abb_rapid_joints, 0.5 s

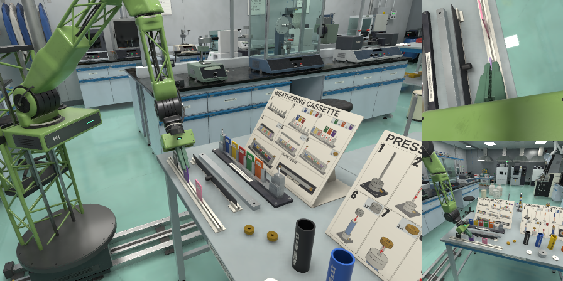R joints 0 46 127 -126 36 -9, 796 -119 59, 44 -48 -76, -74 -68 1, 2. Torso joints 628. Base. Camera 1138 -853 519, -29 87 -40, 95 30 -4
MoveAbsJ [0.2,46.1,127.0,-125.6,36.2,-9.1], vmax, fine, tool0;
g_MoveTo 1.9;
Set_torso [628.3];
Set_base [0.0,0.0,0.0];

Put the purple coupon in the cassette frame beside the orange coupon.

MoveAbsJ [0.1,41.2,124.3,-116.0,32.4,-20.6], vmax, fine, tool0;
g_MoveTo 0.0;
